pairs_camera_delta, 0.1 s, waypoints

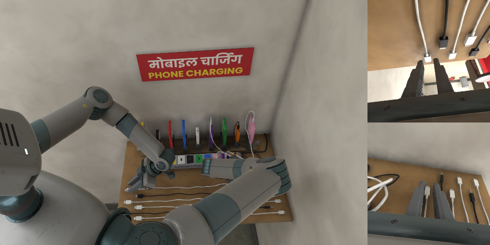R 337 256 1182, 89 28 37, 3 76 -65, 19. L -236 289 1195, -62 55 56, 8 75 -65, 23. Base. Camera 1962, -6 -65 -76

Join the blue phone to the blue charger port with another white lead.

R: position x=+3 y=+8 z=+11 rotation rx=+0.1 ry=+0.0 rz=+0.0 | L: position x=-4 y=+8 z=+10 rotation rx=+0.0 ry=+0.0 rz=+0.6 | base forward=+0 left=+0 turn_left=+0.0
